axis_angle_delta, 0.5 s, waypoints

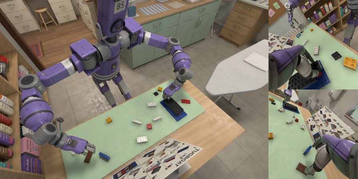R 401 -499 1001, 0 0 -100, 84 54 0, 78, tips 15 0 124, 23 93 125, 6 94 125, -10 40 66. L 493 112 927, 0 0 -100, 21 98 0, 15, tips 16 -25 124, 16 -66 126, 7 -45 62, -10 -43 55. Base. Camera 733 -429 1729, -45 42 -79, 71 71 -3

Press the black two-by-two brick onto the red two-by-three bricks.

right position: 0.0 0.0 0.0; gripper: 7.8; thumb: 0.0 0.0 0.0; ring: 0.0 0.0 0.0
left position: 0.3 0.2 -0.9; rotation: 0.00 -0.92 0.39 0.1; gripper: 0.0; thumb: 0.1 -2.0 -0.6; index: 0.3 2.0 -0.6; middle: 0.0 0.0 0.0; ring: 0.0 0.0 0.0
